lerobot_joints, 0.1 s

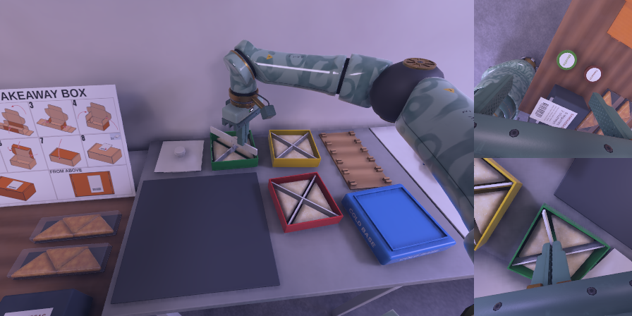R joints 102 31 -93 74 -122 104 159, 607 -202 80, -1 1 -100, -52 85 1, 2. L joints 127 108 -98 138 148 -135 -9, 285 429 155, -1 0 -100, 100 0 -1, 110. Torso joints 236. Base. Head -21 46. Camera 187 -28 471, 66 -25 -71, -35 -94 0
{"right_j1.pos": 101.7, "right_j2.pos": 31.2, "right_j3.pos": -93.3, "right_j4.pos": 74.3, "right_j5.pos": -121.7, "right_j6.pos": 104.5, "right_j7.pos": 158.9, "right_grip.pos": 2, "left_j1.pos": 127.3, "left_j2.pos": 108.3, "left_j3.pos": -98.0, "left_j4.pos": 137.7, "left_j5.pos": 147.7, "left_j6.pos": -135.3, "left_j7.pos": -8.6, "left_grip.pos": 100, "t1.pos": 235.7, "forward.pos": 0.0, "left.pos": 0.0, "turn_left.pos": 0.0, "pan.pos": -20.5, "tilt.pos": 45.6}

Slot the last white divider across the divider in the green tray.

{"right_j1.pos": 100.8, "right_j2.pos": 31.5, "right_j3.pos": -93.2, "right_j4.pos": 75.0, "right_j5.pos": -122.7, "right_j6.pos": 103.1, "right_j7.pos": 160.1, "right_grip.pos": 0, "left_j1.pos": 127.3, "left_j2.pos": 108.3, "left_j3.pos": -98.0, "left_j4.pos": 137.7, "left_j5.pos": 147.7, "left_j6.pos": -135.3, "left_j7.pos": -8.6, "left_grip.pos": 100, "t1.pos": 235.7, "forward.pos": 0.1, "left.pos": 0.0, "turn_left.pos": 0.0, "pan.pos": -20.4, "tilt.pos": 45.6}
